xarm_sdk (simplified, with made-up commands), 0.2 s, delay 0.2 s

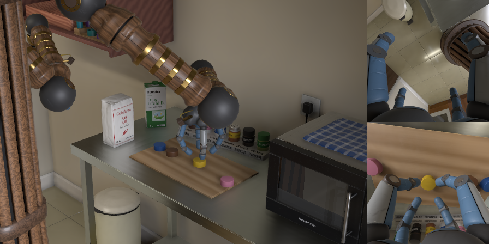R 551 -334 64, 1 0 -100, 80 60 1, 57, tips 0 -38 179, 39 0 179, 0 38 179, -38 0 179. L 438 271 163, 0 0 -100, 0 -100 0, 195, tips 0 110 179, 110 0 179, 0 -110 179, -110 0 179. Camera -1085 -1247 988, 79 47 -40, 52 -86 0
right.set_servo_cartesian([551.0, -333.6, 64.1, 179.6, 0.5, 126.7])
right.set_gripper_position(248)
right.move_thumb(0.0, -38.3, 178.7)
right.move_index(38.8, -0.3, 178.9)
right.move_middle(0.1, 38.4, 178.7)
right.move_ring(-38.3, 0.3, 178.6)
left.set_servo_cartesian([438.4, 270.7, 163.0, 179.8, 0.1, 0.0])
left.set_gripper_position(850)
left.move_thumb(0.0, 109.8, 178.8)
left.move_index(109.8, 0.0, 178.8)
left.move_middle(0.0, -109.8, 178.8)
left.move_ring(-109.8, 0.0, 178.8)

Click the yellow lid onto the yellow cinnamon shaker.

right.set_servo_cartesian([545.3, -331.3, 54.1, 179.9, 0.1, 126.7])
right.set_gripper_position(247)
right.move_thumb(0.0, -38.5, 178.8)
right.move_index(39.3, -0.3, 178.6)
right.move_middle(0.1, 38.2, 178.7)
right.move_ring(-38.8, 0.3, 178.2)
left.set_servo_cartesian([438.9, 270.6, 162.8, 179.8, 0.1, 0.0])
